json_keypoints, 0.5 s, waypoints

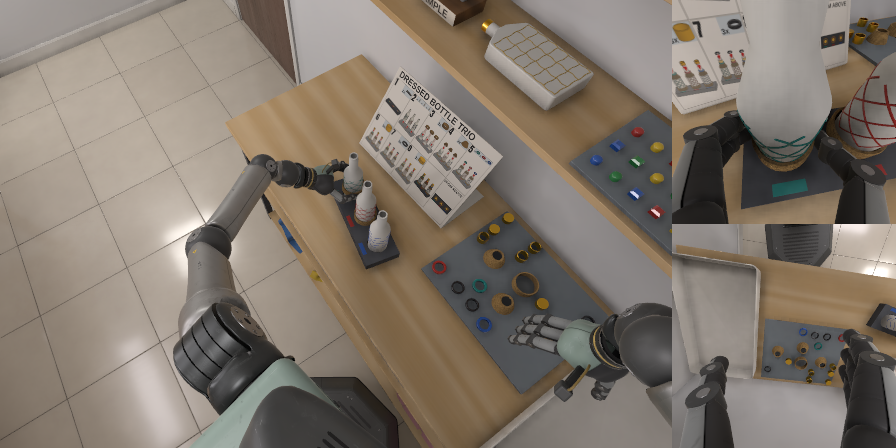R 458 -159 428, 0 0 -100, 0 100 0, 126, tips 0 -75 145, 23 74 147, 0 74 147, -23 74 147. L 622 487 73, 69 -45 -57, -58 -81 -6, 64, tips 0 41 145, 23 -34 146, 0 -41 147, -23 -91 138. Base. Camera 142 42 1155, 29 32 -90, 70 -71 -3
{"right": {"points": [458.4, -158.7, 548.3, 458.2, -231.9, 428.4, 458.3, -85.8, 428.3], "thumb": [0.0, -75.3, 145.1], "index": [23.0, 73.6, 146.7], "middle": [0.0, 73.6, 146.7], "ring": [-23.0, 73.6, 146.7]}, "left": {"points": [539.0, 541.0, 141.8, 597.1, 452.9, 70.8, 646.0, 521.0, 76.0], "thumb": [0.0, 40.9, 144.7], "index": [23.0, -34.4, 146.2], "middle": [0.0, -40.9, 146.6], "ring": [-23.0, -91.2, 138.1]}, "base": [0.0, 0.0, 0.000]}

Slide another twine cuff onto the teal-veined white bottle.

{"right": {"points": [458.3, -158.6, 548.4, 458.1, -231.7, 428.5, 458.1, -85.6, 428.3]}, "left": {"points": [538.3, 539.0, 142.2, 600.8, 457.0, 71.7, 640.9, 513.0, 76.0], "thumb": [0.0, 36.6, 144.7], "index": [23.0, -33.9, 146.7], "middle": [0.0, -34.5, 146.0], "ring": [-23.0, -92.4, 136.9]}}
